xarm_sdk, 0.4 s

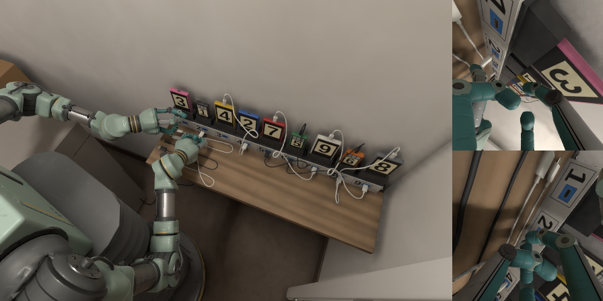R 538 -2 831, 80 21 -56, 56 9 82, 12, tips 0 28 101, 7 1 141, -7 1 140. L 549 63 918, 79 -58 -20, 61 74 27, 10, tips 0 0 146, 16 -10 108, -17 -10 109. Base. Camera 197 -426 1705, 36 31 -88, 58 -81 -5
right.set_servo_cartesian([537.7, -2.1, 830.9, 124.5, -2.9, 103.0])
right.set_gripper_position(74)
right.move_thumb(0.0, 28.0, 101.2)
right.move_index(7.2, 1.0, 140.7)
right.move_middle(-7.2, 1.5, 140.5)
left.set_servo_cartesian([548.6, 62.5, 918.0, 126.8, 70.1, 88.9])
left.set_gripper_position(59)
left.move_thumb(0.0, -0.1, 146.5)
left.move_index(16.3, -9.5, 108.4)
left.move_middle(-17.0, -10.1, 108.6)
base.move(0.0, 0.0, 0.0)

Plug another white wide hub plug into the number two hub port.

right.set_servo_cartesian([539.1, -1.9, 830.5, 124.5, -3.0, 102.9])
right.set_gripper_position(78)
right.move_thumb(0.0, 28.0, 101.9)
right.move_index(-7.7, -1.0, 131.8)
right.move_middle(8.3, 1.9, 132.3)
left.set_servo_cartesian([548.6, 62.4, 918.1, 126.8, 70.1, 88.9])
left.set_gripper_position(58)
left.move_index(16.5, -9.8, 108.9)
left.move_middle(-16.9, -10.0, 108.5)
base.move(0.0, 0.1, 0.0)
